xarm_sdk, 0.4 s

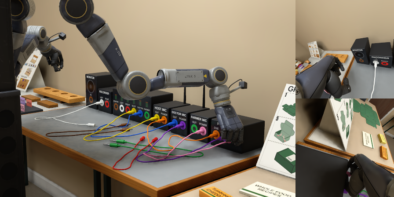R 528 -466 37, 20 24 -95, -25 -93 -29, 0, tips 12 37 105, 18 58 109, 7 45 62, -10 43 56, -22 42 51. L 359 422 211, 25 -5 -97, -70 -69 -15, 12, tips 17 -28 106, 17 -66 107, 7 -44 74, -10 -40 66, -22 -39 59. Base. Camera -671 -1446 504, 63 75 -20, 77 -64 0
right.set_servo_cartesian([528.0, -466.1, 36.7, -163.2, -7.3, -17.1])
right.set_gripper_position(0)
right.move_thumb(12.4, 36.6, 105.2)
right.move_index(18.4, 57.7, 108.7)
right.move_middle(6.7, 45.1, 62.2)
right.move_ring(-10.4, 43.0, 56.0)
right.move_little(-22.1, 42.1, 51.2)
left.set_servo_cartesian([359.2, 422.1, 210.7, -171.3, -11.8, -47.2])
left.set_gripper_position(107)
left.move_thumb(17.1, -28.0, 106.3)
left.move_index(17.4, -66.4, 107.4)
left.move_middle(6.7, -43.7, 73.9)
left.move_ring(-9.9, -40.0, 65.8)
left.move_little(-21.6, -38.9, 59.3)
base.move(0.0, 0.0, 0.0)

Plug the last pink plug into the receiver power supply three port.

right.set_servo_cartesian([540.4, -466.0, 38.2, -162.5, -10.5, -8.2])
right.move_thumb(20.6, 59.2, 89.4)
right.move_index(23.8, 33.0, 89.5)
right.move_middle(6.7, 44.2, 62.8)
right.move_ring(-10.7, 42.6, 55.5)
right.move_little(-21.4, 41.2, 52.0)
left.set_servo_cartesian([361.4, 421.7, 210.0, -171.5, -11.7, -47.2])
left.set_gripper_position(103)
left.move_thumb(17.2, -28.1, 106.2)
left.move_index(17.3, -66.3, 107.3)
left.move_middle(6.6, -43.7, 74.0)
left.move_ring(-10.0, -39.9, 65.8)
left.move_little(-21.0, -38.8, 58.5)
base.move(0.2, 0.0, 0.0)
